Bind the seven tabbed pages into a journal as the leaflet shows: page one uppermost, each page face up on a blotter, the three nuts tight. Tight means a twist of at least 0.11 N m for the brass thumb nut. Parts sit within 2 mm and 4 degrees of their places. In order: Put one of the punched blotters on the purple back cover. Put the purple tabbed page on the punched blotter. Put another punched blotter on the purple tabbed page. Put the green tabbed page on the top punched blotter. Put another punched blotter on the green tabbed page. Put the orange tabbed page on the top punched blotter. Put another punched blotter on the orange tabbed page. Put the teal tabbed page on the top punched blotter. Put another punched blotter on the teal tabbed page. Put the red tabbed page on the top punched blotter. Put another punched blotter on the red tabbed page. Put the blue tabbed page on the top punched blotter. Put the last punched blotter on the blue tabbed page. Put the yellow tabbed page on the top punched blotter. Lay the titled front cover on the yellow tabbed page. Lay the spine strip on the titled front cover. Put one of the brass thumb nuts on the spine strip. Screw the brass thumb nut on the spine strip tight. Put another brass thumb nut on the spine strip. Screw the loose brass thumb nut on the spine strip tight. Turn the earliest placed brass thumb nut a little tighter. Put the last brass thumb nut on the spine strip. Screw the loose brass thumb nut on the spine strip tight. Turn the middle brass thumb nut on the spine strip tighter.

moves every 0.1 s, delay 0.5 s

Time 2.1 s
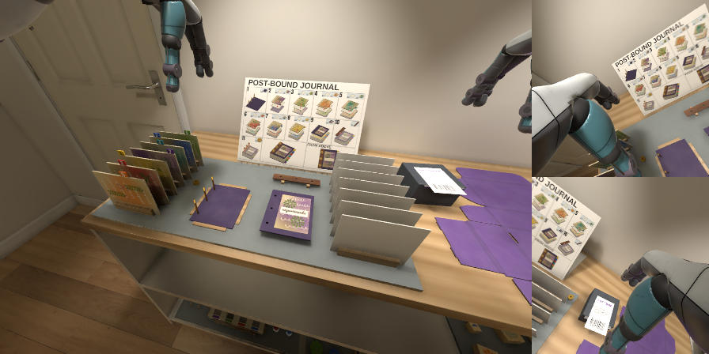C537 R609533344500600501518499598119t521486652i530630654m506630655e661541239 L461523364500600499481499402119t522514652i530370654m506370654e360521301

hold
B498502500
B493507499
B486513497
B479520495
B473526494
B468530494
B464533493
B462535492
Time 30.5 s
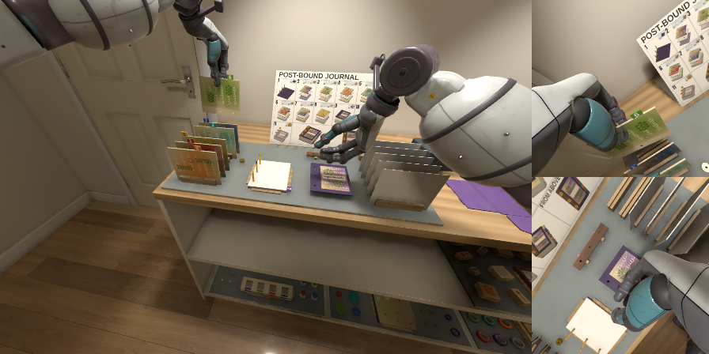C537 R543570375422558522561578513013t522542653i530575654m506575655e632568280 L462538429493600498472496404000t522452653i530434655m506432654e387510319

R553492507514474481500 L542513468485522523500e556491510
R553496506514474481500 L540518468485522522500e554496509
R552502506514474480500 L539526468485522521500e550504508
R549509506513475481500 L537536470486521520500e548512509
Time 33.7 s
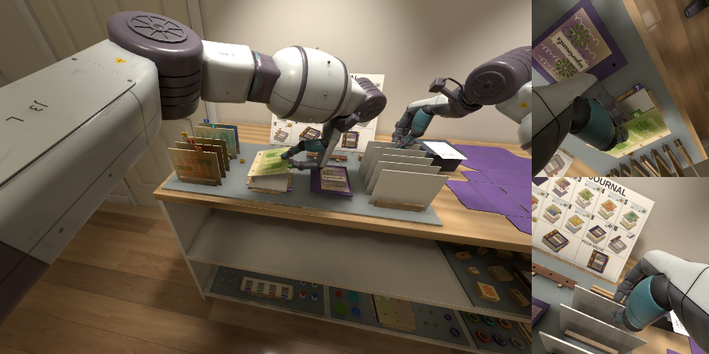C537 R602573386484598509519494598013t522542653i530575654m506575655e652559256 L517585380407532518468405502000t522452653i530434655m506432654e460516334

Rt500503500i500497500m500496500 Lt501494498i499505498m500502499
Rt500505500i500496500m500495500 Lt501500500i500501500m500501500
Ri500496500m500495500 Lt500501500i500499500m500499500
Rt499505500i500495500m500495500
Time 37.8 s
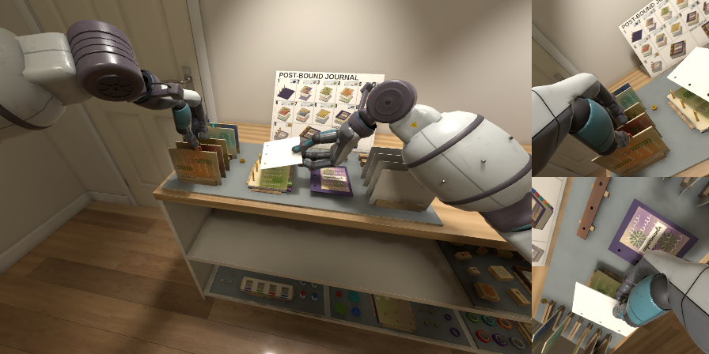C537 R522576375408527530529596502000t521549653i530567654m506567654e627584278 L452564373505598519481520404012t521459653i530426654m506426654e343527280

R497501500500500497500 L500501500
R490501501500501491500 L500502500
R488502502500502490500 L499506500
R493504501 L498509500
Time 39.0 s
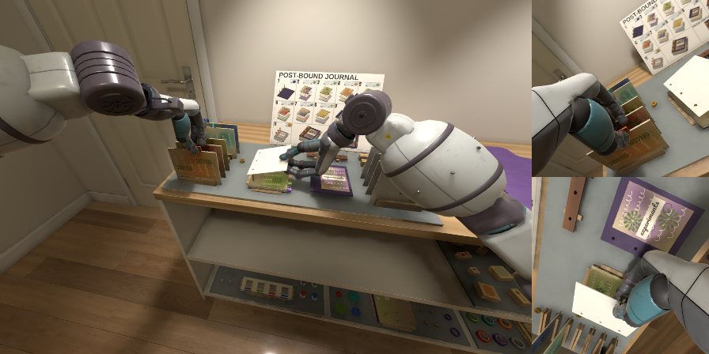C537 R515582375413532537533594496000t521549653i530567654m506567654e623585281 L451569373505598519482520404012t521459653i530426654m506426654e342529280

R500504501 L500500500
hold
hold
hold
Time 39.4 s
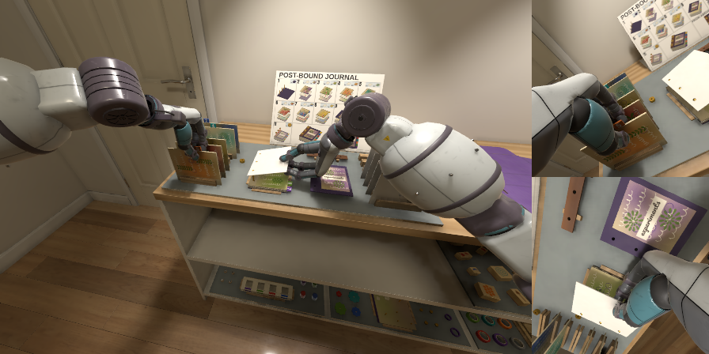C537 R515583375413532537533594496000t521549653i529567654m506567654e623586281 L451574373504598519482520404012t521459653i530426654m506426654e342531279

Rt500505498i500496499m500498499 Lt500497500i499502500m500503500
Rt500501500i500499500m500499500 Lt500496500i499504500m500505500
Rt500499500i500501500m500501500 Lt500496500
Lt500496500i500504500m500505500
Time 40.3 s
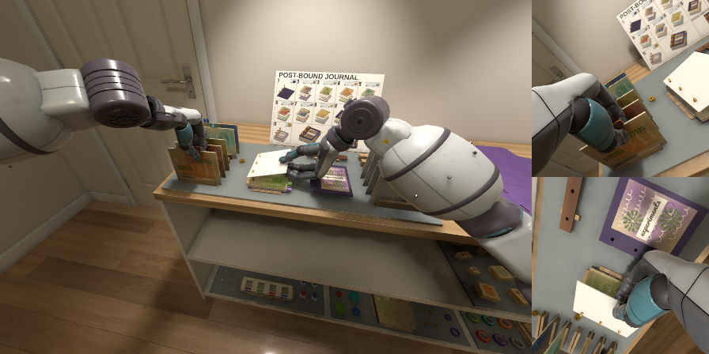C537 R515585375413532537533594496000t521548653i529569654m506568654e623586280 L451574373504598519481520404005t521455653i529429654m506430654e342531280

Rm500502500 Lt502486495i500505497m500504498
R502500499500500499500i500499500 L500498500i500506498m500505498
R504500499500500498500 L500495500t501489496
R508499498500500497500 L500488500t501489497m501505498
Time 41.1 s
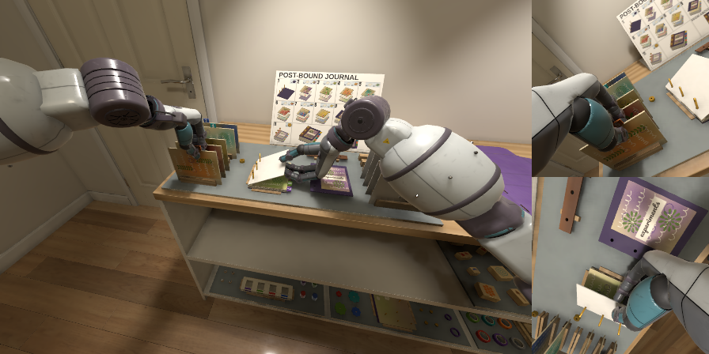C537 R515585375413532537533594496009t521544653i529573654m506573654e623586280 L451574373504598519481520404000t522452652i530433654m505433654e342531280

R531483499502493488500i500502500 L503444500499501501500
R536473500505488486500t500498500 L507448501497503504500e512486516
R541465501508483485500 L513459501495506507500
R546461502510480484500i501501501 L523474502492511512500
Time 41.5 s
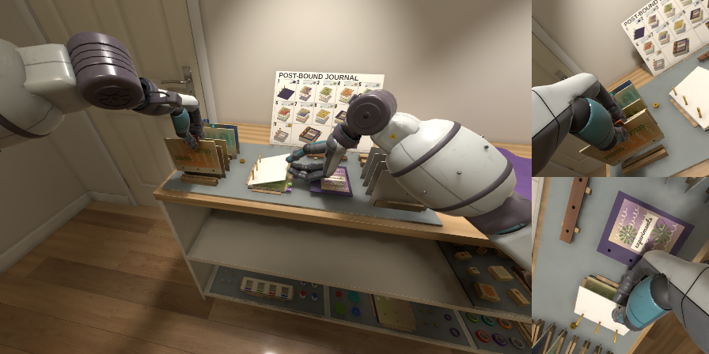C537 R521584374415540536541591496008t521544653i529572654m506573654e626583280 L451564373504598519481520404000t522452653i530433654m506434654e342528280

R548462502510478483500 L532488504489515516500
R549467503511476482500 L538498504487518519500
R551474503512475481500 L541505504486520521500e552473543
R551481502512475481500 L543507503485522522500e558473542
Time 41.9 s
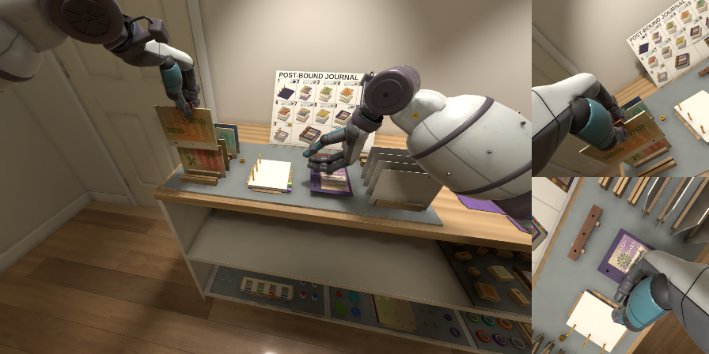C537 R535576373420553527557582507011t521542653i529573654m506574654e631573279 L453542373502599517478517404000t522452653i530433654m506434654e345521283

R553486501513474481500 L544508503485522522500e562477540
R553491501513474480500 L544510502485521522500e566480537
R553492501513474480500 L543512502485521522500
R552496500513474481500 L542516501486521522500e570489530
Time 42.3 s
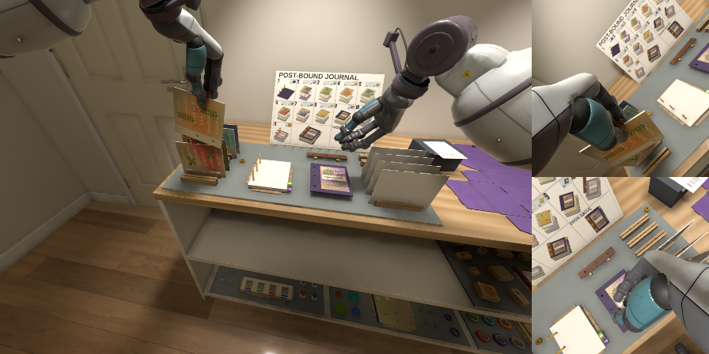C537 R556562374429570512567562539012t521542653i530574655m506574654e638560276 L465537373480598503455494411000t522452653i530433654m506434654e360512298

R553503499513474481500 L541524501486521521500e570491525
R550510499512475482500 L541532501486521521500e570497522
R544514499511478484500 L540541500486520521500e570506520
R534515500509483487500 L538550500487520520500
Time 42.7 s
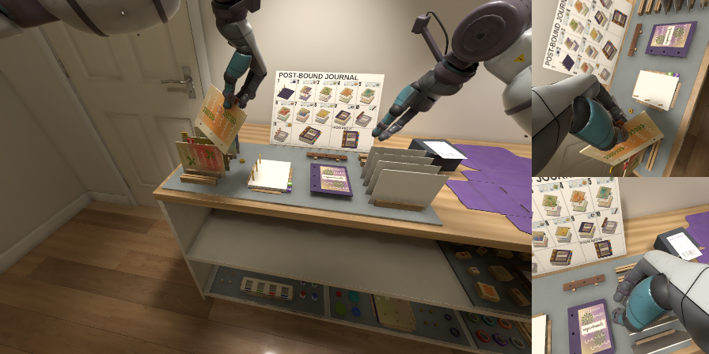C537 R579557374449586502560533573012t521542653i530574655m506574654e646553267 L481541374450586493438458434000t522452653i530433654m506434654e385502315

R523513500506488491500 L537554500487519520500e569521515
R513507500504493495500 L534551499487518518500e567519510
L529545498489516516500e559520506
R501501499 L522535498492513512500e544518503
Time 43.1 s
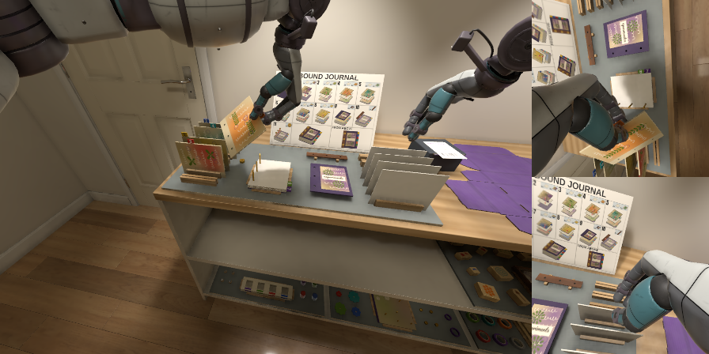C537 R601560374474596504533505594012t521542653i530574655m506574654e654552254 L497551374424565497440428465000t522452653i530433654m506434654e414499326

L515524499495509508500e532515502
L508513501497505505500
L503506500
hold
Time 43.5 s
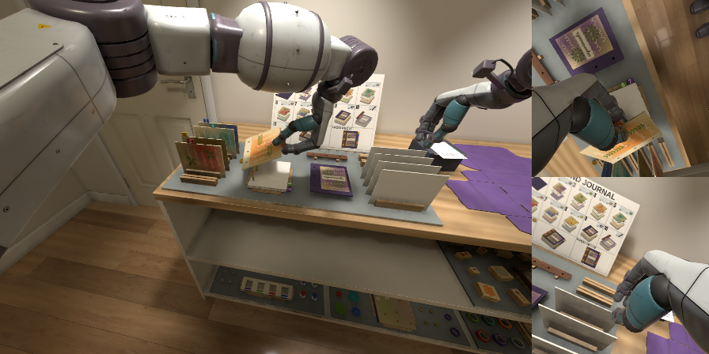C537 R610564374484598508518495598012t521542653i530574655m506574654e658553245 L512572375410542509457410496000t522452653i530433654m506434654e444507332

hold
hold
R496502501 L499503499499501502500
R492503502 L499505499498503503500
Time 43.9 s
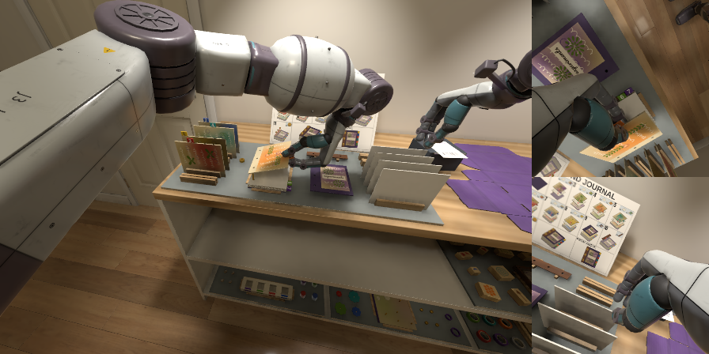C537 R610563374484598509519494598012t521542653i530574655m506574654e658553245 L517580374407532516468405507000t522452653i530433654m506434654e458513333

R486505503 L499507500
R482506503 L499506500
R481509503 L499505500
R485511503 L500504500500500501500
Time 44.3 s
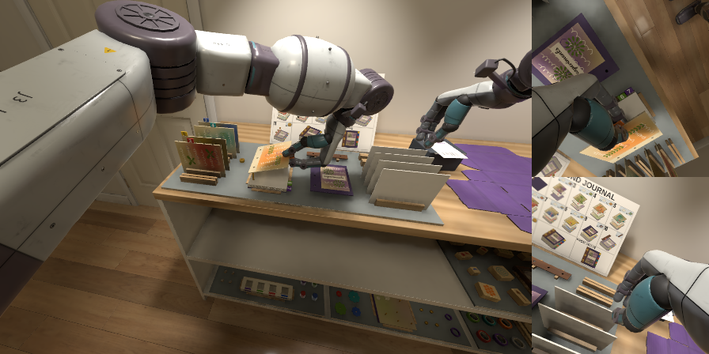C537 R610563374484598509519494598012t521542653i530574655m506574654e658553245 L517580375407533517468405507000t522452653i530433654m506434654e458513333

R490512502 L500504500
R495512501 L501503500
R498512500e501501496 L500502500
R499510500 L500502499
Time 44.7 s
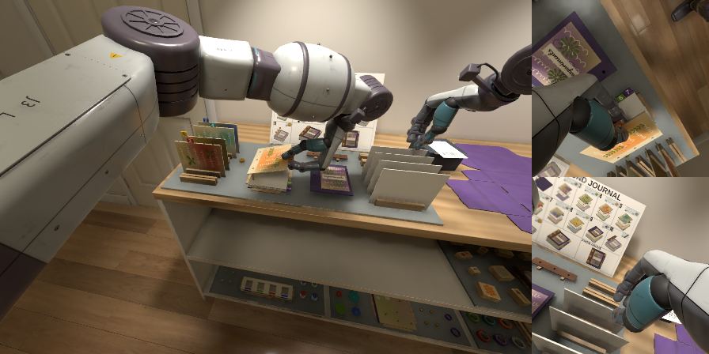C537 R604565375484598509519494598012t521542653i530574655m506574654e657554247 L517582374407531519471405509000t522452653i530433654m506434654e459514334

R500507500 L500504499i499507497m500503499
R500506499 L500505500
L500503501
hold
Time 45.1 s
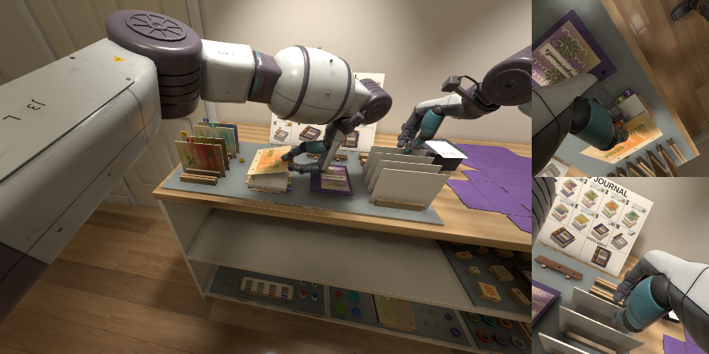C537 R600571376484598509519494598012t521542653i530574655m506574654e656556249 L517583374406530519472405509000t522452653i530433654m506434654e460515334

hold
Ri500498500m499498500 Lt501491497i500505498m500503499
Rt500504501i500494500m499495500 Lt500497499i500502499m500501499
Rm500495500 Lt500501500i500499500m500499500
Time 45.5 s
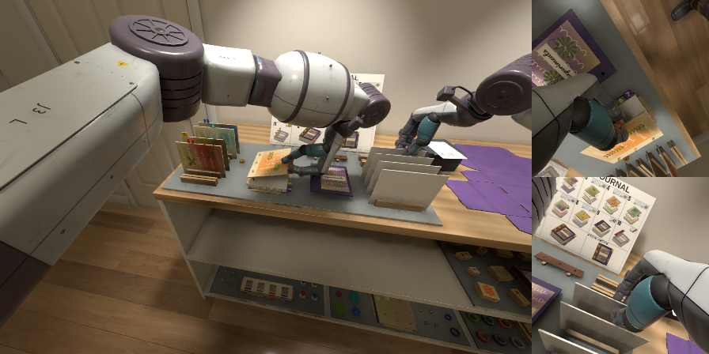C537 R600574376484598509519494598012t521542653i530574655m506574654e656557248 L517586374406530519472405509000t522452653i529433654m506433654e460516334

Rt500504500i500494500m500495500
Rt500506500i500495500m500495500 Lt500501500i500499500m500499500
Rt500506500m500495500 Lt500501500i500499500m500499500
Rt500501500m500499500 Lt500503500i500497500m500497500
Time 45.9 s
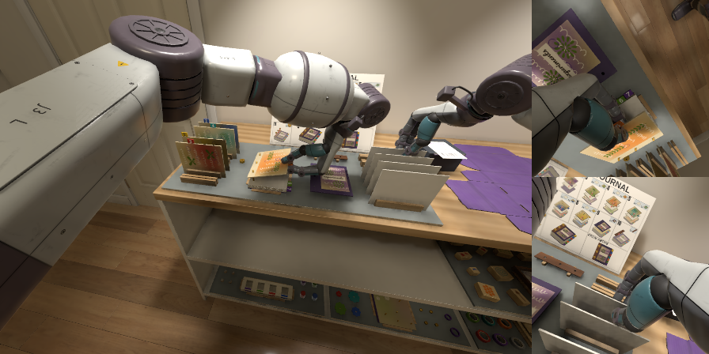C537 R600574376484598509519494598011t521542653i530573655m506573654e656557248 L517586375406530519472405509000t522452653i529433654m506433654e460517334

Rt501505498i499495498m500499499 Lt500504500i500495500m500494500
Rt501510496i499492497m500497498
Rt501514495i499491496m501496498 Li500497501
R500499500 L501500500i500498501
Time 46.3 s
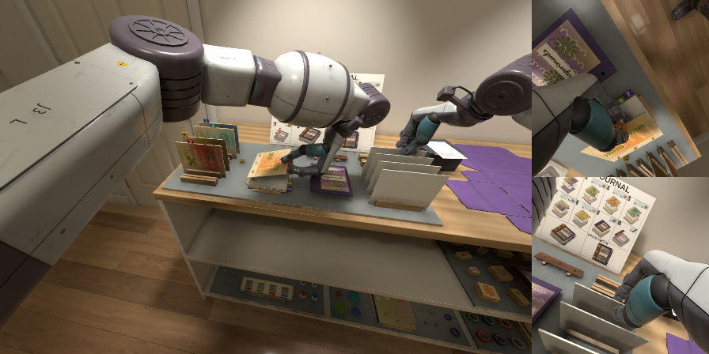C537 R600574376484598509519494598000t521547654i530567655m506567655e656557248 L517586375406530519472405509002t521454653i529431654m506432655e460517334

R500496500t501513495i500490496m501495498 L503500499500500499500
R500492500t501513496 L506500499500500497500
R500482500 L510499498499500496500
R500472500 L513498498499500494500
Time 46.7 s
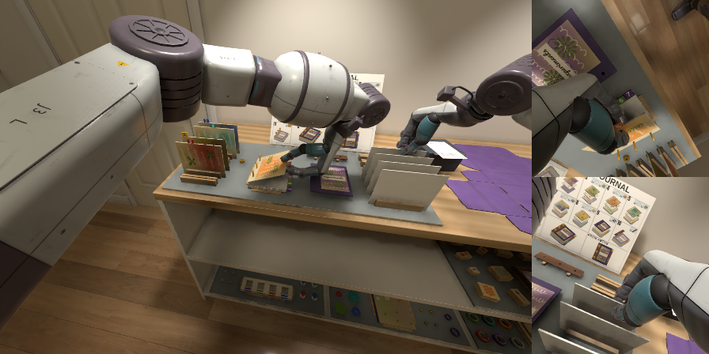C537 R600574376484598509519494598000t521548653i530565655m505566654e656557248 L517586375406530519472405509011t521458653i529427654m506426655e460516334

R500459500 L516497497499499492500
R499449500 L515494498499498491500
R498442500499501501500e497488509 L508487501501497490500e491492499
R495443501498502502500e491475520 L499478505503494489500e480486498
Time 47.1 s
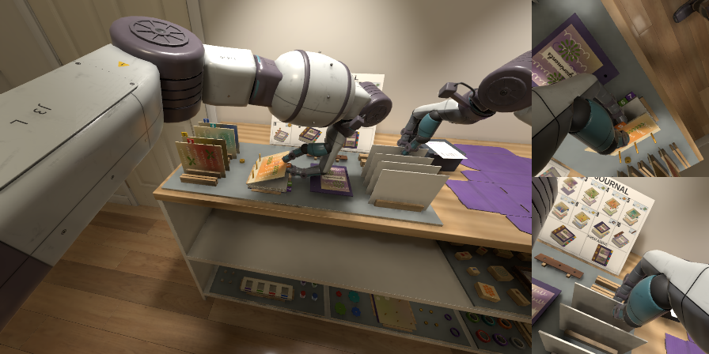C537 R600572376484598509519494598000t521548653i530565655m506566654e656557248 L519586374407532519469405509012t521458653i529425655m506426655e460517334

R487454501495506505500 L487468510506489487500e467481499
R477467501493510509500 L475463515508486485500e453480498
R466486502490515515500 L465463520510483483500e443482497
R459499502487519519500 L460468523512480482500e436486494
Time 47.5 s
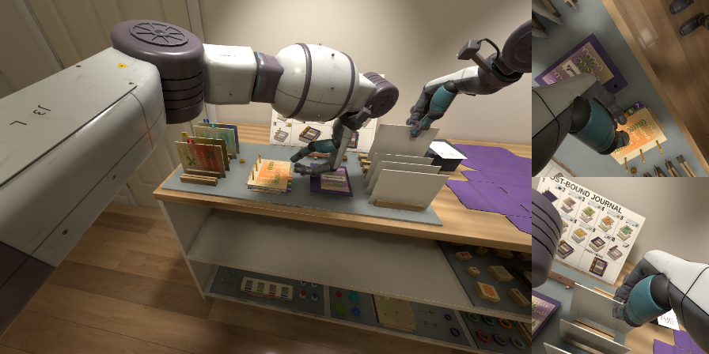C537 R600554376484598509519494598000t521548653i530565655m506566655e655551252 L525584373411543516458410510012t521458653i529425655m506426655e460517334

R455510502485522520500 L455475525513478481500e431491491
R452517501485523521500 L453481525513477480500e427497487
R451523500485523522500 L451484525514476479500e427502484
R451529499485522523500 L451485525514476479500e430506481
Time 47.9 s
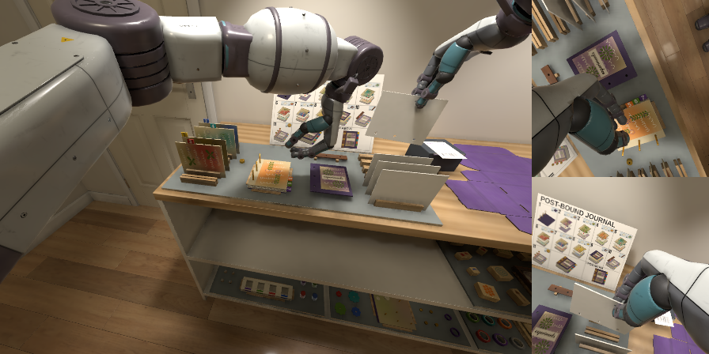C537 R593536376474596504529504596000t521548653i530565655m506566655e650543261 L519572378419558507441419493012t521458653i529425655m506426655e448510334

R452535499485522523500 L451486524514477480500e433506477
R452540499484523522500 L451488524514477480500e436511475
R451541499484523522500 L451489524515476479500e438514472
R450541498484523522500 L450493523515476479500e443516471
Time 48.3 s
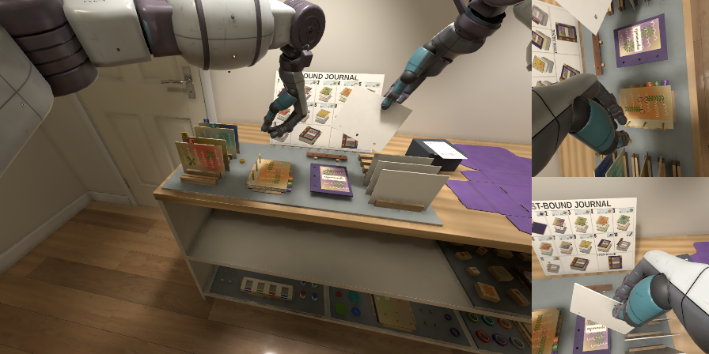C537 R573541376446584498552535578000t521548653i530565655m506566655e643544271 L501562387438578497430442459012t521458653i529425655m506426655e420506330

R450542498485523523500 L451501522514477480500e447520470
R451541497485523523500 L453509521514477480500e451525470
R454539497486521521500 L458517519512479482500e459526473
R460533498488518518500t502514495i499491497 L464519516511483485500e469523478
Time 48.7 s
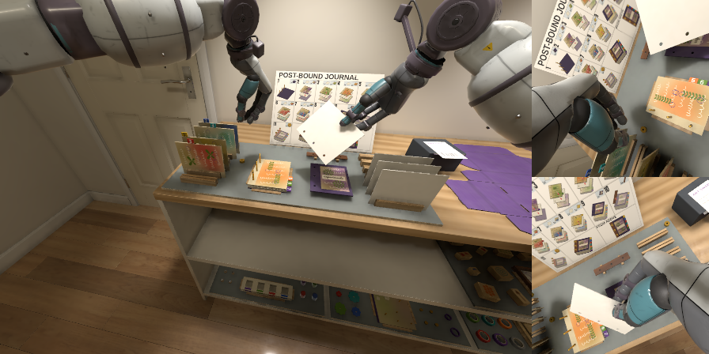C537 R551555375421562504556568548000t521548653i530565655m506566655e638556277 L482557398465594497438474426012t521458653i529425655m506426655e391509321

R469525498491513514500 L474516512508488489500
R480517498494509509500 L484511507506492493500
R490508499497505505500 L493506503503496497500
R497503500
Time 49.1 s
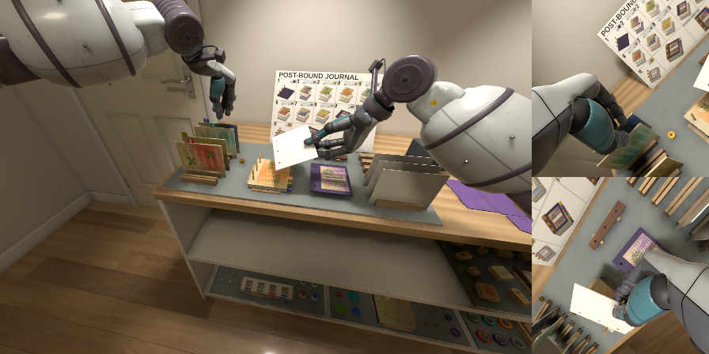C537 R529570375409536522540591514000t521548653i530565655m506566655e632572278 L463558408493599509464506407012t521458653i529425655m506426655e369517308

hold
L500501500
hold
hold
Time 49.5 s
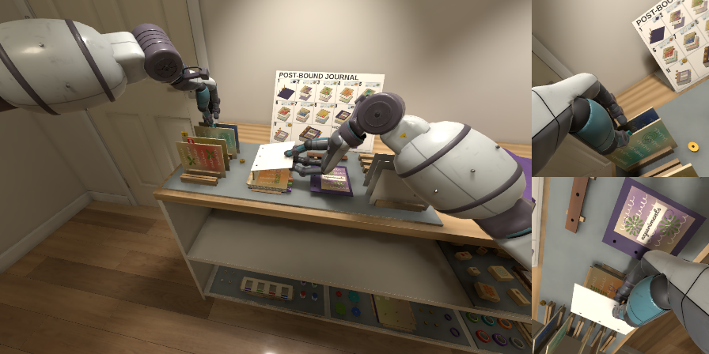C537 R517579375409523534524597497000t522548653i530565655m506566654e628584277 L454564413505598519481520404012t521458653i529425655m506426655e359525301

R496500500498500496500 L500502500
R493501500497501493500 L500504500
R493502500 L500507500
R496505500499500498500 L499510501
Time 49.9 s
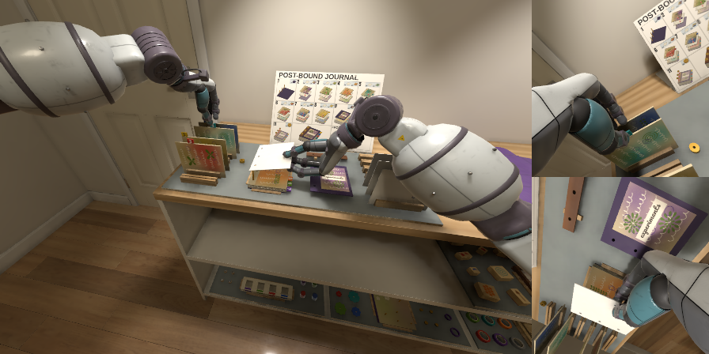C537 R517580375409523535523597497000t522548653i530565655m506566654e627585277 L454564413505598520482520404012t521458653i529425655m506426655e358525300

R499506500 L500513501
R500505500 L500514500
R500503501 L500514500
R500502501 L500512500
